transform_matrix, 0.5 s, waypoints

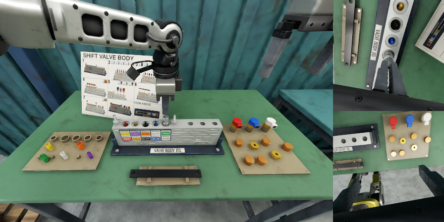R 350 -307 333, 0 0 -100, 0 -100 0, 110. L 447 -52 175, 0 0 -100, 99 -13 0, 5. Base. Head -8 40. Camera 124 -11 440, 76 -10 -64, -13 -99 0
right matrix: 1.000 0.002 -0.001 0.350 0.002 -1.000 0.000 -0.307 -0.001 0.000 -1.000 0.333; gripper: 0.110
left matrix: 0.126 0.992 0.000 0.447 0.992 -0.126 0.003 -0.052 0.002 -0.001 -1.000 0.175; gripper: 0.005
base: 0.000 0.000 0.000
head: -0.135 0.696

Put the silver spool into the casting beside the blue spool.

right matrix: 1.000 0.002 -0.001 0.350 0.002 -1.000 0.000 -0.308 -0.001 0.000 -1.000 0.332
left matrix: 0.121 0.993 0.004 0.447 0.993 -0.121 -0.008 -0.052 -0.007 0.005 -1.000 0.127; gripper: 0.000
